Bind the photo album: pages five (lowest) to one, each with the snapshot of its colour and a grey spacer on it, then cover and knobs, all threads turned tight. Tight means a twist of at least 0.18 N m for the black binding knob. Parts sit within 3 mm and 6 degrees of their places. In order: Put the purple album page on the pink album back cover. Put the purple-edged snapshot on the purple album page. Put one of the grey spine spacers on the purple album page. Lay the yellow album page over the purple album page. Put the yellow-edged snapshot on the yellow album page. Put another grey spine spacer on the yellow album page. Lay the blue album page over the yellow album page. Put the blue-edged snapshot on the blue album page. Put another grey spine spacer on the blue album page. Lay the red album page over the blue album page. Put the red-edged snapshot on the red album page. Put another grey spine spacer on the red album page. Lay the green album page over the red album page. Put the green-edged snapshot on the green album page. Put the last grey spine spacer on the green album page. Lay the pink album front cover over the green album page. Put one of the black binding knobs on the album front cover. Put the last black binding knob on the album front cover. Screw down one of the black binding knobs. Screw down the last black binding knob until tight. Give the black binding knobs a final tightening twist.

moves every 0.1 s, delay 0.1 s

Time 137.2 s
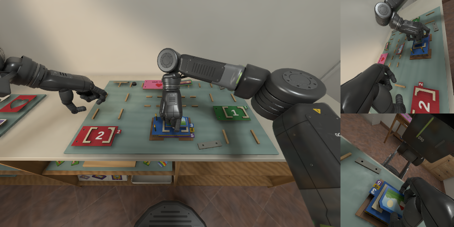C549 R511591320502600508499508400031t515515608i516578608m506545564r490541558l478541553e571543303 L440568319500600500423500437018t517476606i517430607m507457574r491460566l479461560e372544249 E500536

R500501499500501497500
R500502498499501495500
R500502498498502494500
R500502498498502494500
R500501499499502495500
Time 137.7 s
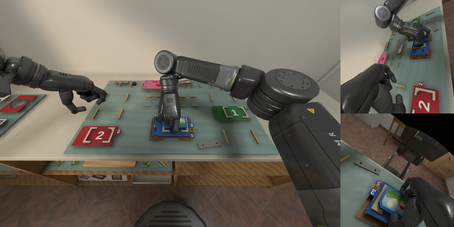C549 R511593320510599506497506400031t515515608i516578608m506545564r490541558l478541553e568543303 L440568319500600500423500436018t517476606i517430607m507457574r491460566l479461560e372544249 E500536

R501500499
R501499499500500499500
hold
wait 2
R501501499
R501503498
